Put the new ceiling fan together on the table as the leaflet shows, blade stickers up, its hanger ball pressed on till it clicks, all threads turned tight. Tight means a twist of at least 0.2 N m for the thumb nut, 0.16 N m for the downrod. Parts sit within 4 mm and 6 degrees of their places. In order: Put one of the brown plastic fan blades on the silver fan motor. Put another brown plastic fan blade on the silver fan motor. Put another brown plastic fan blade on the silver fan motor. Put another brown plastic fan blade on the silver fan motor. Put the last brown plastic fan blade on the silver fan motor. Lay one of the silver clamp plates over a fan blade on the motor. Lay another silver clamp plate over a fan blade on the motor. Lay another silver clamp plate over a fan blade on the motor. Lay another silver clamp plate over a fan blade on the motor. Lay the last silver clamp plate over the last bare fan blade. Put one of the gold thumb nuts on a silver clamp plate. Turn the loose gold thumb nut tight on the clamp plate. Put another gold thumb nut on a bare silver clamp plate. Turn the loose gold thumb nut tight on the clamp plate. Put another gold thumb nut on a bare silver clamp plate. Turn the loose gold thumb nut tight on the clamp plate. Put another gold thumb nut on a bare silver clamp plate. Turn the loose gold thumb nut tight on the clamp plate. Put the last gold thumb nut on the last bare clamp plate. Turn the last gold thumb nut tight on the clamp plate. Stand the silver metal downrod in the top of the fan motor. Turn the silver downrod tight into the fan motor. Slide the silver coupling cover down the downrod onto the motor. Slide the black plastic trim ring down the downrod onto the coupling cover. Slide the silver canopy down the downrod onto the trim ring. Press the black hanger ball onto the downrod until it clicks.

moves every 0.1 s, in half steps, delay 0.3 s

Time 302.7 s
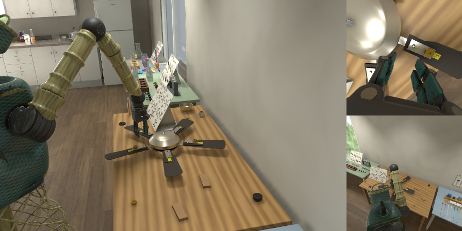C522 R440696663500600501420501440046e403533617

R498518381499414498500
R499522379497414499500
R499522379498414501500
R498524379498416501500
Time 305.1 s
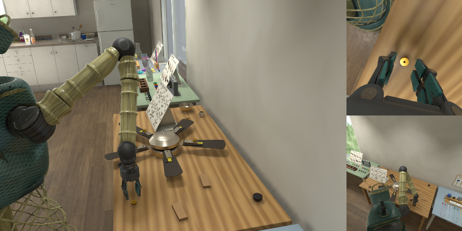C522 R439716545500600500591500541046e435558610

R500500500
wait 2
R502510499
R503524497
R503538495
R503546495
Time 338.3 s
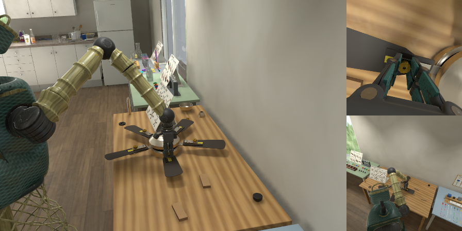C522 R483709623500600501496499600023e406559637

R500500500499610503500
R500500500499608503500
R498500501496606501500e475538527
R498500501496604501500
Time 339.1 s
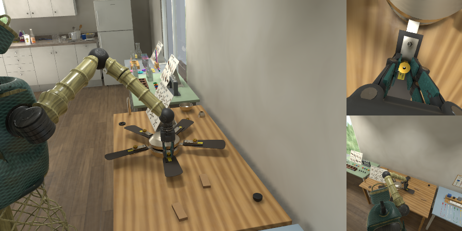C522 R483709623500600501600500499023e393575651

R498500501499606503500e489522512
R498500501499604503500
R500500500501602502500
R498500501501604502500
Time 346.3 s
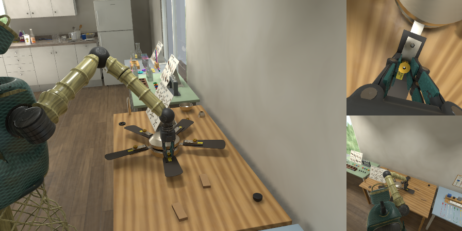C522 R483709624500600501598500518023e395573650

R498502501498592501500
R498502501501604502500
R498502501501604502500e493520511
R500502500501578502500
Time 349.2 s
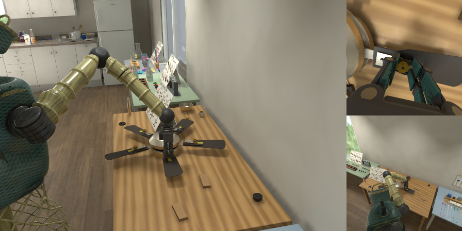C522 R483709622500600500510500400037e395574650

hold
hold
hold
R498484501
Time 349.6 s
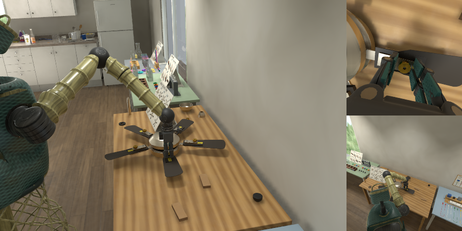C522 R483709624500600500509500400038e395574650

R492468496
R472454484
R451450469e465446488
R437458461e476424470
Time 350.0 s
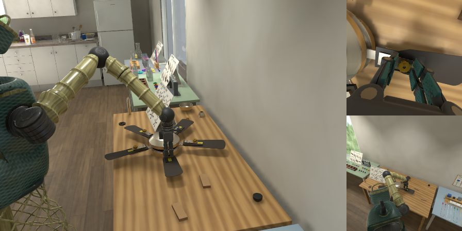C522 R483707623500600500509500400038e394573650

R435474460e487426464
R448486468e493446471
R469492481e498468482
R485496492e501484489
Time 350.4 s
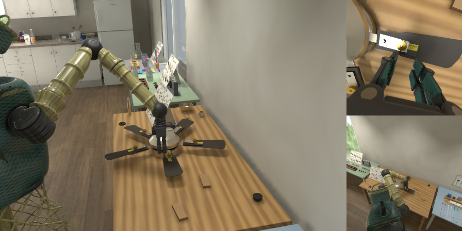C522 R472698617501600501509500400038e388562647

hold
hold
hold
R498498501
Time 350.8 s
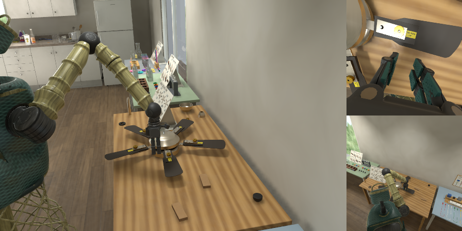C522 R466696613500600500509500400038e387553642

R498492501e500494500
R500478500e502480499
R500464500e502466499
R500452500e498458501
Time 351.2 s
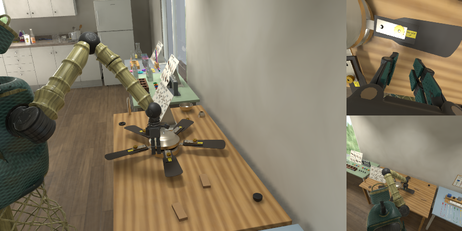C522 R466696613500600500509500400038e387553642

R498446501e496454499
R498450501e497454499
R499454498e500456500
R499456498e500458500
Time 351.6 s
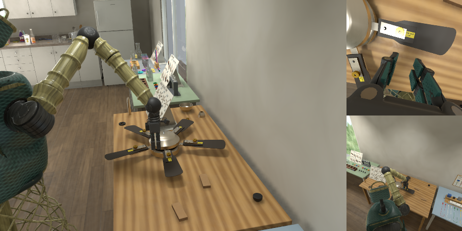C522 R466687613500600500509500400038e386546642

R500458500e502458499
R500460500e502460499
R500462500e503462501
R500458500e500460500
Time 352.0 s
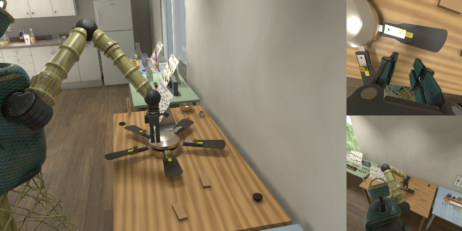C522 R466677613500600500509500400038e386536642

R498462501e502460499
R498474501e509468501
hold
hold
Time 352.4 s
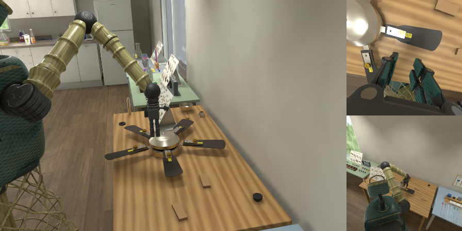C522 R466668613500600500509500400038e386527642

hold
hold
hold
hold
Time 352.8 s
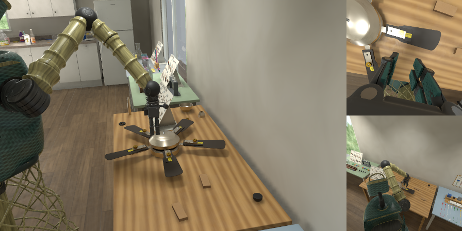C522 R466667613500600500509500400038e387523642

R500498500 B500500505
B500500514
B500500525
R497498505 B500500535
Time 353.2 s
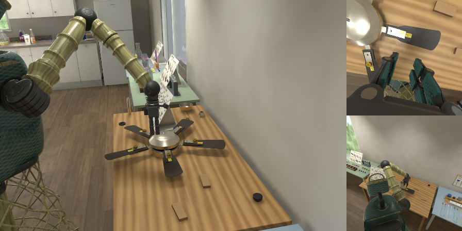C522 R466666613500600500509500400038e387523642

B500500544
B500500553
R498500501 B500500561
B500500567
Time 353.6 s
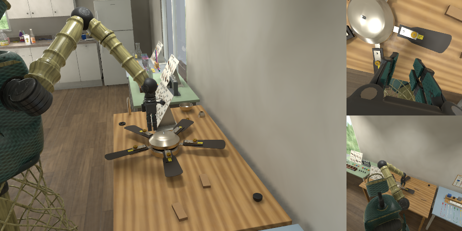C522 R461666628500600500517500401038e381523649

B499500572
R498498501500498500500 B499500577
R498498501 B500500580
R498498501500500500500 B500500581
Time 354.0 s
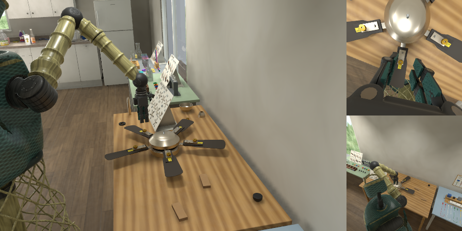C522 R444666659500600500535500406038e363523663

R498500501 B499500581
B499500579
B500500576
B500500572
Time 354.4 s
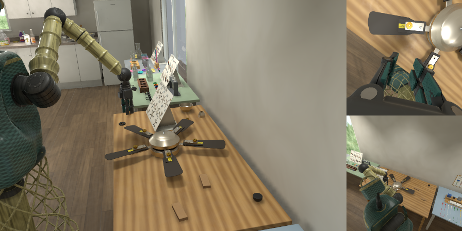C522 R415666693500600500557500418038e335523677

B499500567
B499500560
R501498497 B500500553
R501498497 B500500544
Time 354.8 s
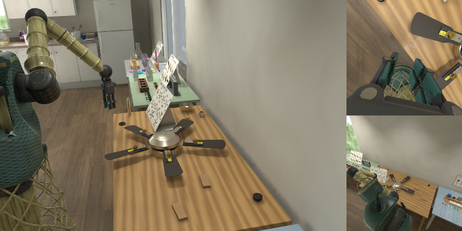C522 R382666717500600500574500433038e306523684

R502500499 B500500534
B500500524
R504498499 B499500514
R504498499 B500500505
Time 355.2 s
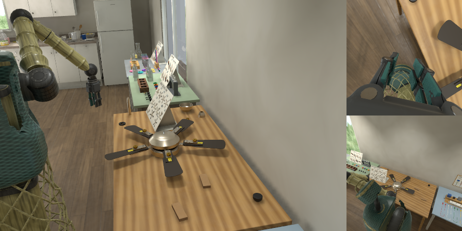C522 R357666728500600500583500445038e286523685

R503500497 B505500497
B511500490
B517500484
B524500478
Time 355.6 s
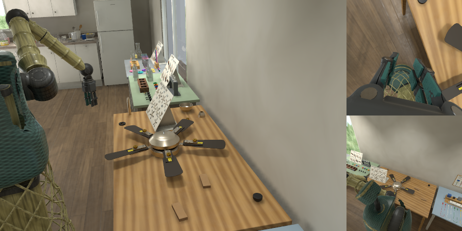C522 R351666730500600500585500448038e280523685

B530500473
R501500502 B536499467
B541499463
R503500501500502500500 B546498461
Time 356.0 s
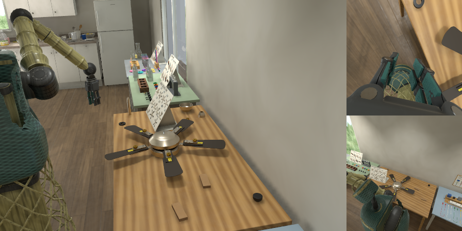C522 R356666736500600500583500444038e282523692

B551498457
B555498455
B559497452
B562497449
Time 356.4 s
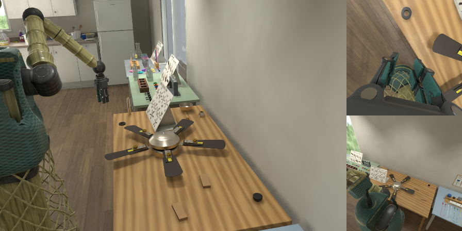C522 R371666745500600500576500435038e292523709

R502502499 B564497449
B565496448
B566496447
B567496448
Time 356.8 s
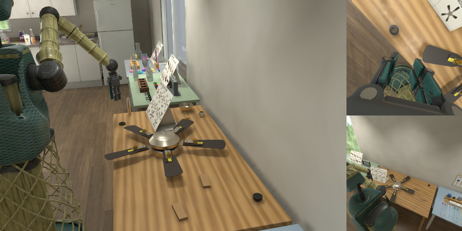C522 R390666757500600500566500425038e307523732

B567496449
B565496450
B563497451
B561497454
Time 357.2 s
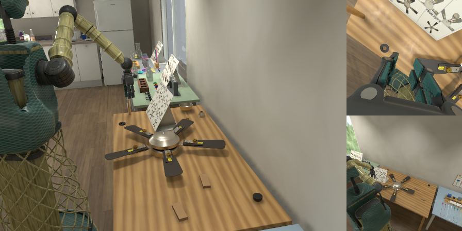C522 R415666766500600500552500415038e328523754

B558497455
B555497458
B550498462
B545498466
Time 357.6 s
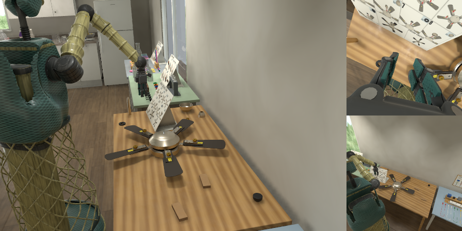C522 R439666772500600500539500408038e351523773

B540498469
R497498499 B534498474
B529499479
B523499484
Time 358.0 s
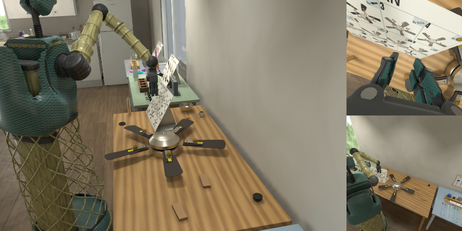C522 R458666774500600500528500404038e372523786

R496498501 B516499488
B509499493
R497496499
hold
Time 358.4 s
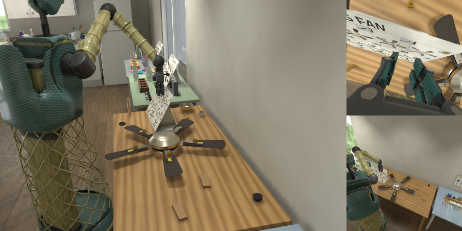C522 R468667774500600500522500403038e384523792

hold
hold
hold
hold
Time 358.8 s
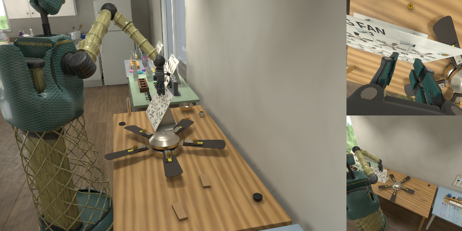C522 R469666775500600500522500402038e386523793

hold
hold
hold
R503486501500496500500
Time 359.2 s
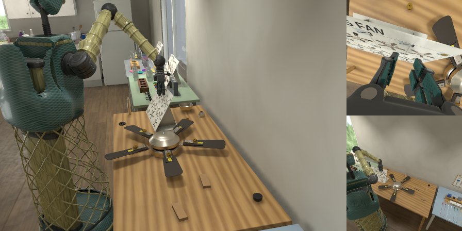C522 R469666774500600500522500402038e386523793

R510470505500488500508
R529454512500468500500
R548448518500448500500e520472477
R567466527500430500500e548478472
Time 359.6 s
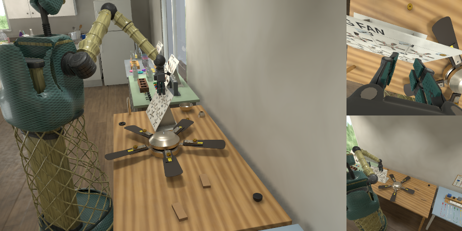C522 R470664775500600500524500403039e386523793

R577488532500418500500e569490472
R582500533500414500500e577498472
R582504535500412500500e581502470
R575526533502416499500e588514472
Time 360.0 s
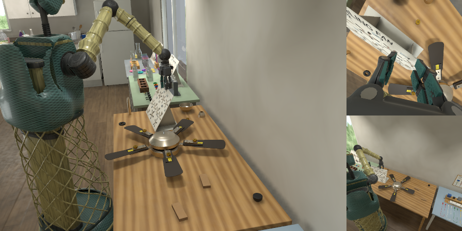C522 R481656779500600500562500422046e390518788

R568556529502424499500e591532477
R558592524501440497500e590554486
R544618520501452497500e587572496
R535628516502460499500e583582497
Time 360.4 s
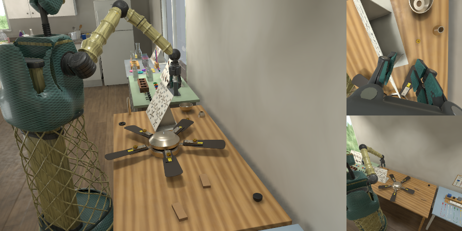C522 R498660786499600500597501474046e408519783

R532628515502462499500e578588496
R531626513501464497500e572594496
R531622513501466497500e565594494
R524608511501470497500
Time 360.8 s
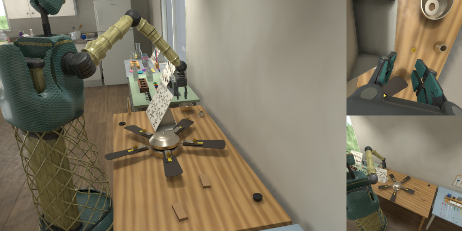C522 R508685791499600499599501511046e427534781

R519586509504476499500
R512556505502484499500
R505534503501490497500
R501516502
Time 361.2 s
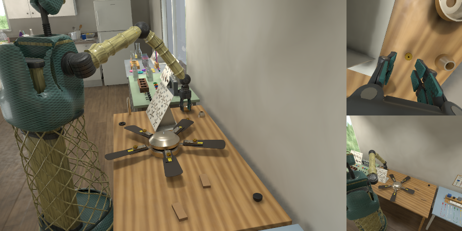C522 R515709793499600499594501535046e441555781

R498504501
hold
hold
hold
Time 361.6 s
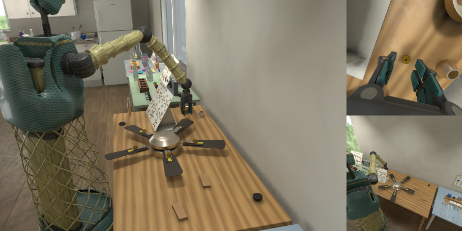C522 R516716794500600500591500541046e444563780

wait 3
R498498501
hold
R498500501
hold
hold
R500510500
R504522501e511522496
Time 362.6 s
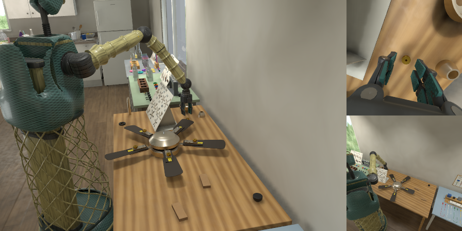C522 R516716794500600500591500541046e444563780

R507538502e517536495
R507546502
R504544499
R501530502
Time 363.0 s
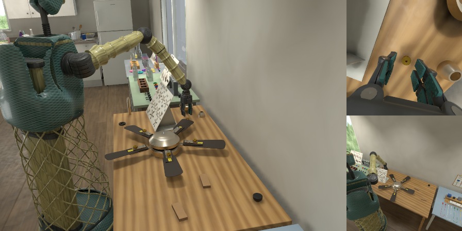C522 R516718794500600500591500541046e445565780

R498514501
hold
hold
R500498500500500500468
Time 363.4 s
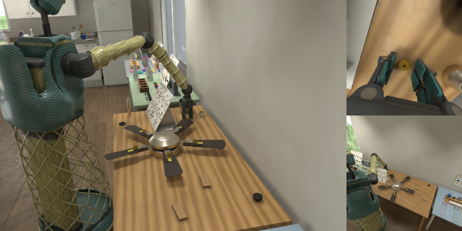C522 R518728794500600500591500541046e447573780

hold
hold
hold
hold
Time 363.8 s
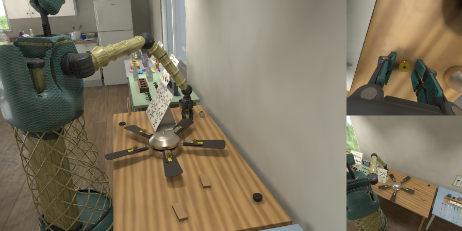C522 R518728794500600500591500541046e447574780

hold
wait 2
R498484501500498500500
R497466497500496500500
R496444482500480500500e507442481
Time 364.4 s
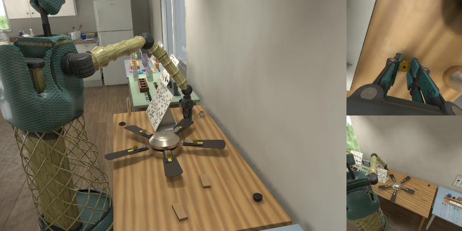C522 R518728794500600500591500541024e447574780

R492432463500460500500e507426475
R493434445501442502500e512424465
R491444432499430503500e522424449
R491448425498420501500e534420428
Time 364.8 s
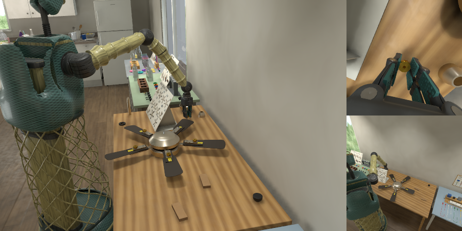C522 R517719792500600500586499551024e447567778

R490448421500414500500e540420414
R487460420500414500500e543434409
R487476420500414500500e537454419
R488488422498414501500e525470440
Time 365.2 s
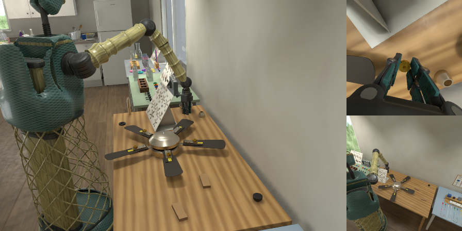C522 R515707777500600500547500588024e452549767

R489492424498416501500e517476455
R488492422498414501500e515480460
R488490422500414500500e514480458
R488492422500416500500e514482458
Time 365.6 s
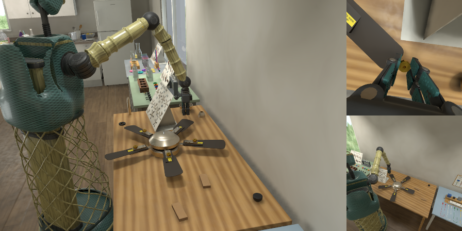C522 R513703760500600500484500599024e460538750

R489492424500416500500e515482455
R488494422498414501500e515484453
R489494424500416500500e514486452
R488494422500416500500e512486452
